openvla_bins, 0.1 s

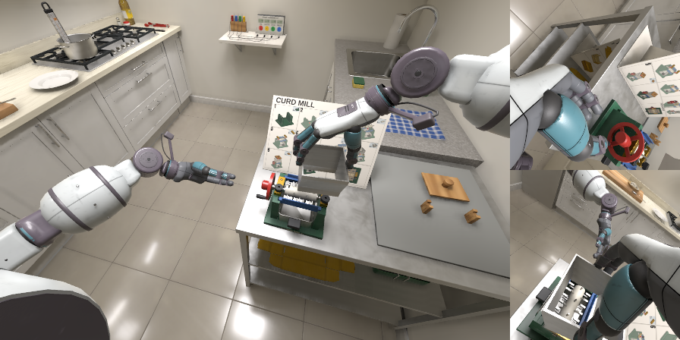R 182 -26 542, 1 68 74, -98 -14 14, 106, tips 21 -5 153, 34 121 154, 9 121 154. L -96 28 711, 96 21 -17, -13 -21 -97, 38, tips 21 -29 153, 34 -87 155, 9 -87 155. Base. Camera 1546, 0 -66 -75

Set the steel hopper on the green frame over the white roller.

122 132 135 128 131 131 196 128 128 128 128 128 128 128 128 128 128 128 128 128 128 128 81 128 128 128 128 128 128 128 128 128 128 128 128
